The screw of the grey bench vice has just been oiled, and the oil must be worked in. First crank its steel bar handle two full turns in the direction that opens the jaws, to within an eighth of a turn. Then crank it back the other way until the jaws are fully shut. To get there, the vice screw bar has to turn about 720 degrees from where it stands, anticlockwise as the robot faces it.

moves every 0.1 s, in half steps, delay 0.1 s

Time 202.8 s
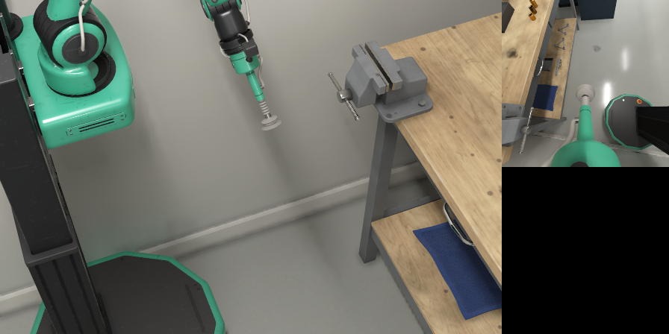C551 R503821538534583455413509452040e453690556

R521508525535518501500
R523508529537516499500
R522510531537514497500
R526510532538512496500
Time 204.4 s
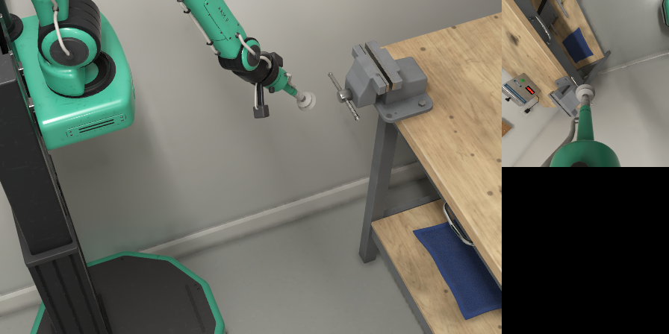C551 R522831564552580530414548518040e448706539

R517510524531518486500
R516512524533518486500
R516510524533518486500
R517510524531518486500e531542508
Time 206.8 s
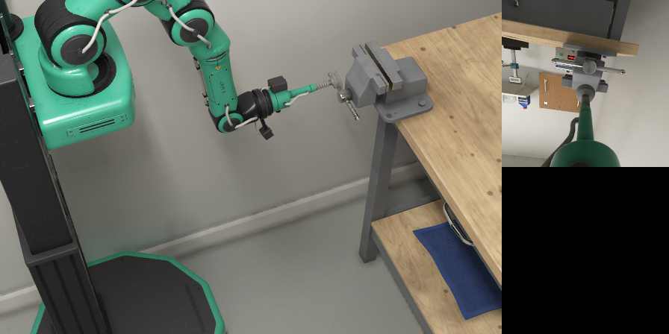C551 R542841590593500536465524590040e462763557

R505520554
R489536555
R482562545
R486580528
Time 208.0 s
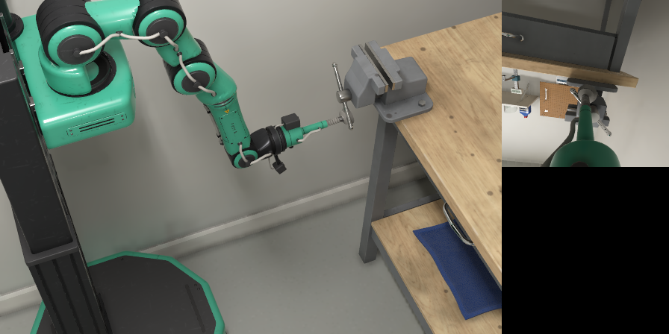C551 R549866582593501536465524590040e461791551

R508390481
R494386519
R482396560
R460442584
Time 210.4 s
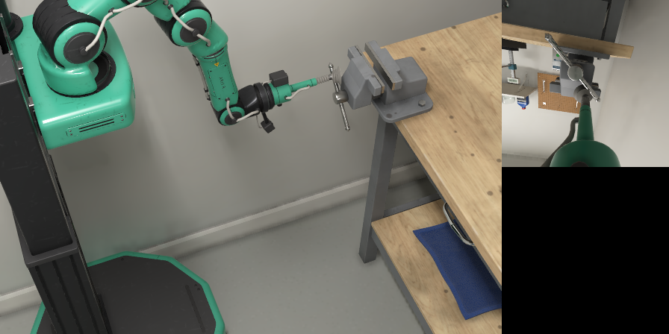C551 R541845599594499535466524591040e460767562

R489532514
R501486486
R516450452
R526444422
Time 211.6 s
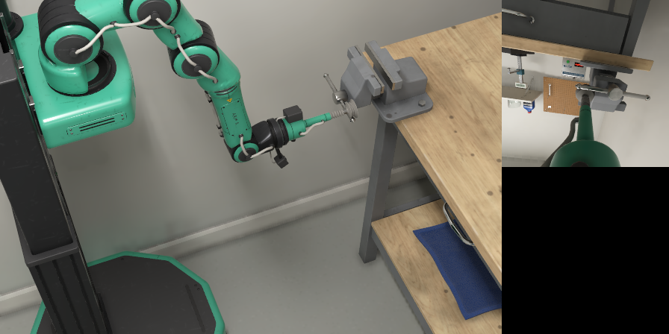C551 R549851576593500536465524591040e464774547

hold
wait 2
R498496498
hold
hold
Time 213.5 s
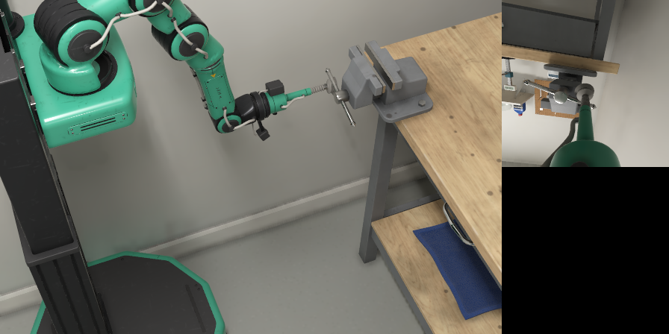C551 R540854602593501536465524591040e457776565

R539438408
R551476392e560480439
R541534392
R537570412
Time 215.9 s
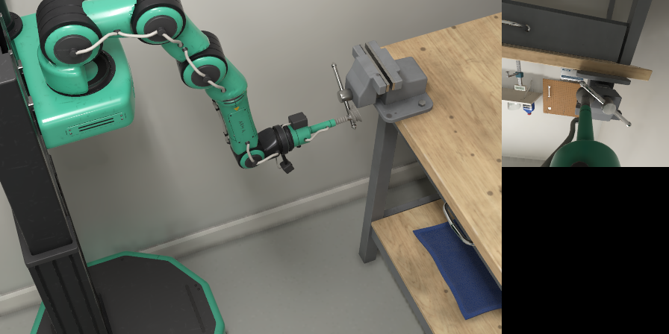C551 R552862580593498536465524591040e467786550

R454510605
R455462601
R468420577
R486390540
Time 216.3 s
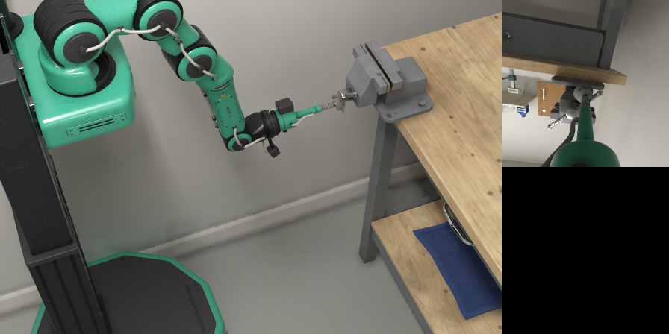C551 R544865598594500535466524591040e461788563

R506376499
R520400445
R536432414
R549472394
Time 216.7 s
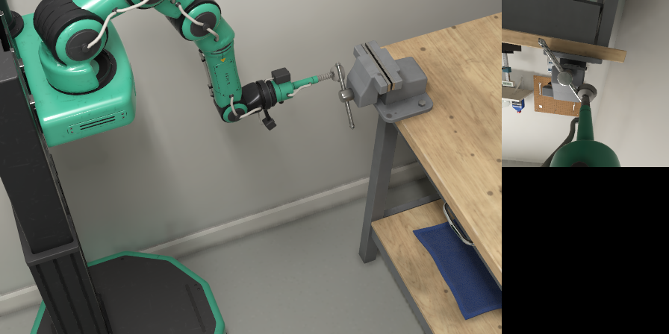C551 R543845600593501537464524590040e464766565

R545516393
R532546413
R520556445
R508550471
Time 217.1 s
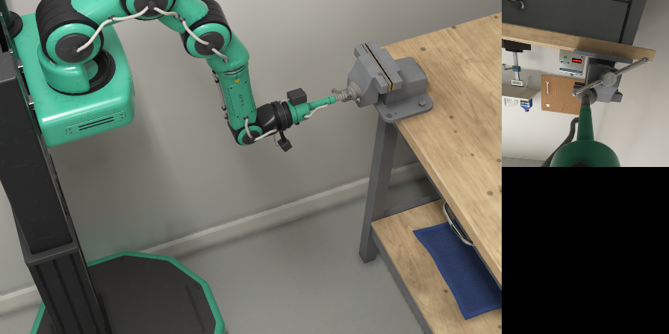C551 R552845581593499536465524591040e470768551

R500534490
hold
R496508497
R496506497
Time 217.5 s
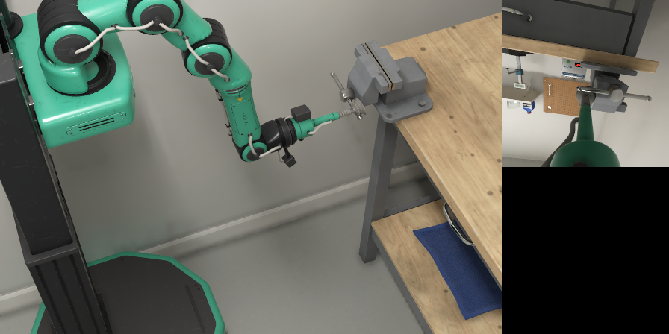C551 R554852577593499536465524591040e470775548

hold
R496498501
R495482505
R489466512
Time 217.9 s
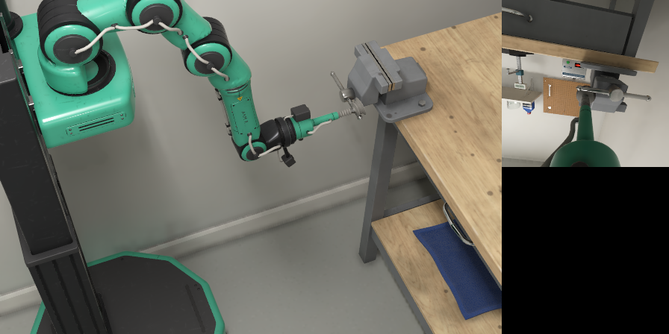C551 R553851577593500536465524591040e470774548

R482460517
R467466512500500502500
R443474498496500509500
R424478482492500519500
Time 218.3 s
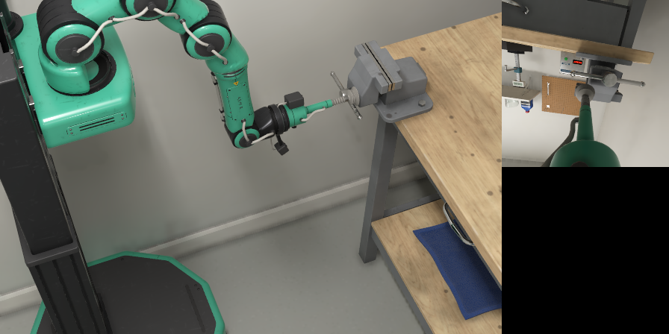C551 R548844580593502536465524590040e470766551

R412478474490500527500
R407476466490500531500
R411476465487500532500
R426480471488500528500
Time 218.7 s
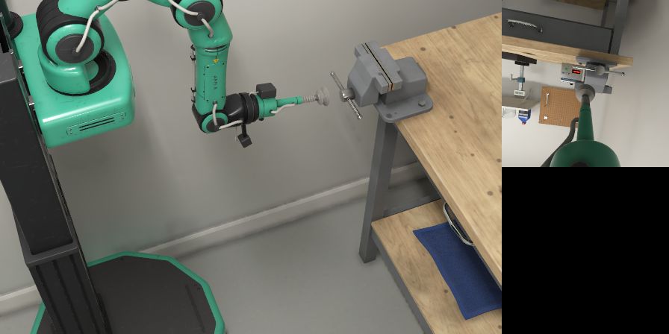C551 R530840575591524535460523589040e467747551

R459490481494500517500
hold
hold
hold
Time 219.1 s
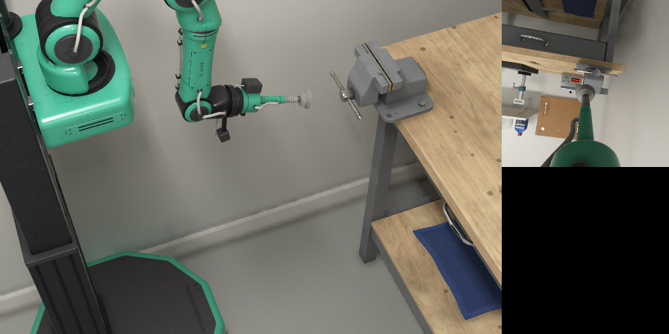C551 R522838572588534534458522588040e464734549

hold
hold
R500498498
R502498498
hold
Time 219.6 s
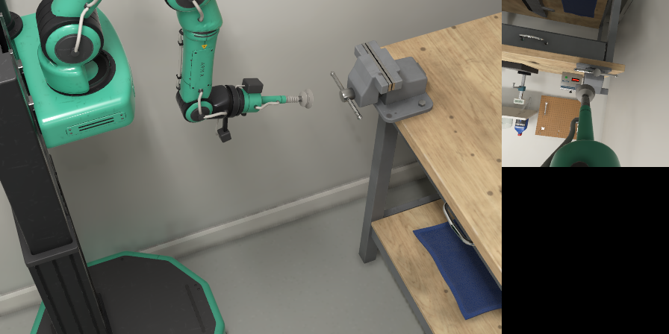C551 R522838572588534534458522588040e464735549

hold
hold
hold
hold
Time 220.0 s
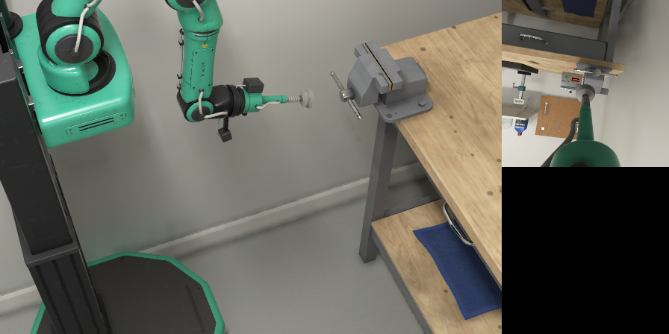C551 R523838572588534534458522588040e464734549

hold
hold
hold
hold
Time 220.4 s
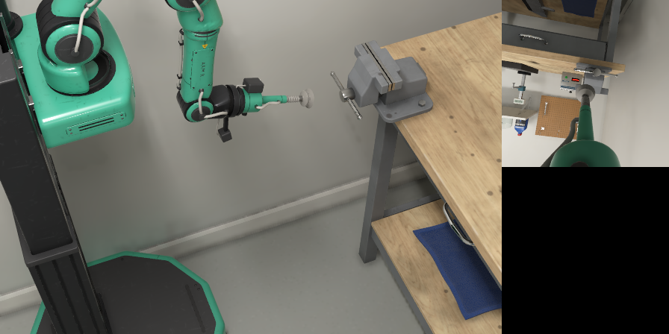C551 R523838572588534534458522588040e464734549

done
